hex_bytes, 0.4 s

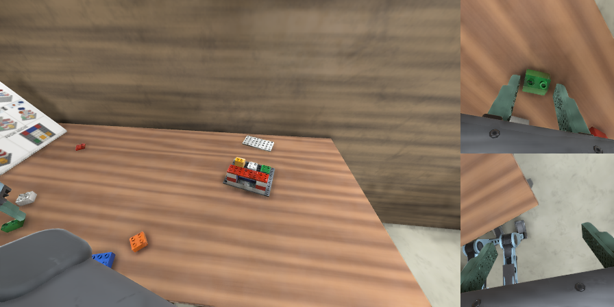R 405 254 -6, 1 100 0, 93 0 -36, 110. L -600 425 202, 1 100 0, -84 0 -54, 44. Base. Head 21 42. Camera 455, 0 67 74, 100 0 0

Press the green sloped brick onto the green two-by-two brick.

8008008008008008000007FA7F3861800800800996800800800800800
